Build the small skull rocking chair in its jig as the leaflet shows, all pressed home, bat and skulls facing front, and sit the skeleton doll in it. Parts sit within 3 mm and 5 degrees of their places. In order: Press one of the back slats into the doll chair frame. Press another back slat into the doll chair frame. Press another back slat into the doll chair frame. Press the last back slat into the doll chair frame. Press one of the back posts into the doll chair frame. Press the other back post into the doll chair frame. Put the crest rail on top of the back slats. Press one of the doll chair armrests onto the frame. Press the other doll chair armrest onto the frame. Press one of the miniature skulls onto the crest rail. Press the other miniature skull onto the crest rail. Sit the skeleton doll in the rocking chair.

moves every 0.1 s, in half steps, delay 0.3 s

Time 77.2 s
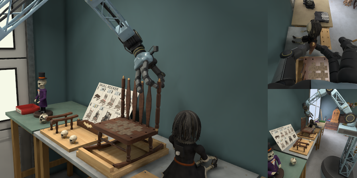C513 R531558529546569445426496433013t500481674i530594676m500517677r470594676e428448500

hold
R496500515
R493502533
R491504547
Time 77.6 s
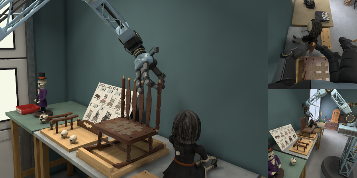C513 R531558529546569445426496433013t500481674i530594676m500517677r470594676e428448500

R490506551
R490504543
R491504533
R495504517
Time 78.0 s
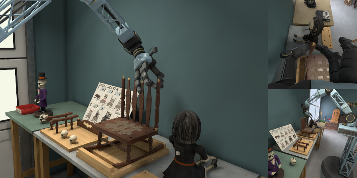C513 R530558537547569445426496433013t500481674i530594676m500517677r470594676e429451505

R499508504
R501510498
R500510500
R500508500
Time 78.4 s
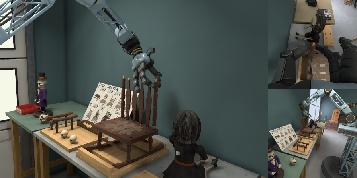C513 R529559543547569445426496433013t500481674i530594676m500517677r470594676e429452507

R500508500
hold
hold
hold
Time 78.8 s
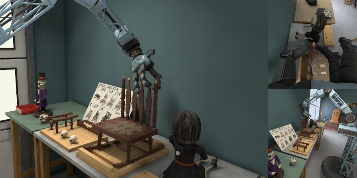C513 R529562542547569445426496433013t500481674i530594676m500517677r470594676e430453508

R500506500
R500514500
R501518498
R503516497
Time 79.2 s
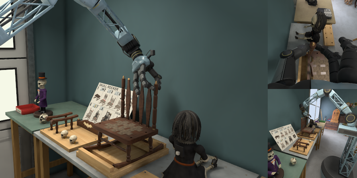C513 R529562542547569445426496433013t500481674i530594676m500517677r470594676e430454508

R503522497
R503526497
R503526497
R502524494501500502500
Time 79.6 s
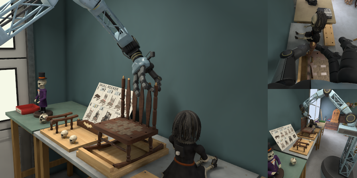C513 R529564542547569445426497433013t500481674i530594676m500517677r470594676e430454508

hold
hold
hold
R499514496
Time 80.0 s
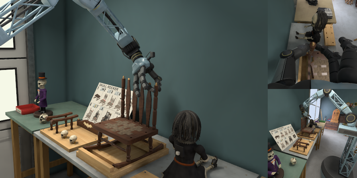C513 R529564543547569445426497433013t500481674i530594676m500517677r470594676e430455508

R499504498
R499498498
R499494498
hold
hold
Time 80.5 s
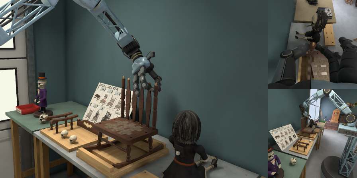C513 R529564543547570445426497433013t500481674i530594676m500517677r470594676e430454508

R500500500t500523489m500464481
R500504500t500508497m500487495
Rt500499500m500500501
R498500499m500501500
R498488499
R495472503t500500499m500500499
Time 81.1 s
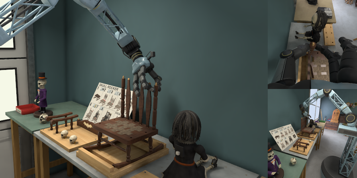C513 R529564543547570445426497433014t500480675i530594676m500518677r470594676e430454508

R492446508t500498500i500502499m500503500r500502499
R484426514t500493500i500511495m500508500r500511494
R467418520t500488501i500517491m500511501r500517491
R447422525502500501500t500489501i500521488m500510501r500517490
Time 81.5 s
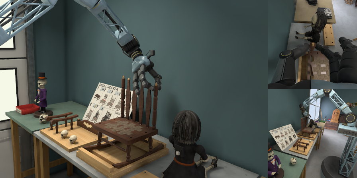C513 R528560543547570446426497433018t500478675i530594676m500519677r470594676e428451507

R422450528504500501500i500518488m500507500r500515490
R400478530503498503500i500513490r500513490
R392494530505500504500r500510492
R392498530505500504500i500504496r500507495
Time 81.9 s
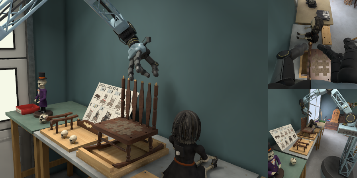C513 R519543548547571447426498432039t500468676i530614665m500530678r470611667e419442504

R393502532505500505500i500505496r500504497
R396508537507500506500
R400518545509500507500
R405528548508500508500i500501499
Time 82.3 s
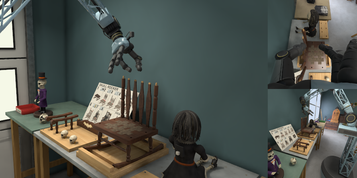C513 R496542555546573450427499431043t500466676i530621661m500532678r470624658e409435503

R414542553507500510500
R424552557509500511500
R433562562509500513500
R442566565509500513500
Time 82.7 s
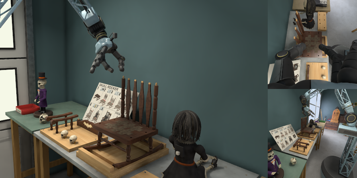C513 R475546565543578455428500431043t500466676i530625657m500533678r470624657e404433506

R451572565511502513500
R455574564511500513500
R457576565511500513500
R456576567511500512500
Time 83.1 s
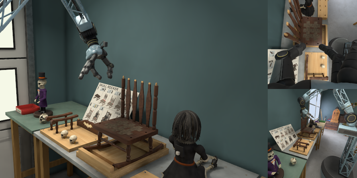C513 R461560578536584460428498431043t500466676i530625657m500533678r470624657e407440514

R456576567511500511500
R455576564511500513500
R457576565511500513500
R457576565513500512500e513548543
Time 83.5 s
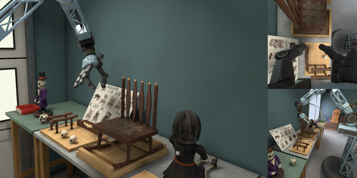C513 R451577593528590466427497431043t500466676i530625657m500533678r470624657e412450525

R457576563513500512500
R460578559511498511500
R470592546508498508500
R481600532507500506500
